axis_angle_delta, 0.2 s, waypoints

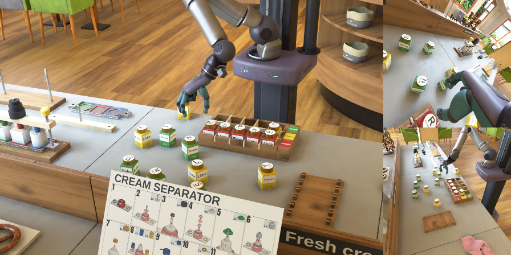R 486 -76 142, 1 1 -100, 62 -78 0, 58, tips 15 10 124, 24 83 126, 6 83 125, -10 40 66, -22 39 60. Base. Camera 1737 701 881, -74 -47 -48, -51 86 -5

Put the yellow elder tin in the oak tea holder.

position: 2.9 -6.0 -0.4; rotation: -0.16 0.06 -0.99 3.0; gripper: 5.9; thumb: 0.0 0.0 0.0; index: 0.0 0.1 0.0; middle: 0.0 0.0 0.0; ring: 0.0 0.0 0.0; little: 0.1 0.0 0.0
base: 0.0 0.0 0.0
